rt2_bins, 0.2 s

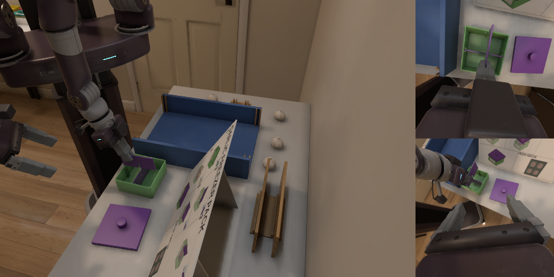R 391 -166 245, 10 67 -73, 98 -19 -4, 94. L 344 17 108, 28 26 -92, 69 -72 0, 2. Base. Camera 1029 -83 751, -65 36 -67, 49 87 -2

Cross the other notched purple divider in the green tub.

0 128 128 128 128 128 128 0 127 131 127 127 128 127 255 128 128 128
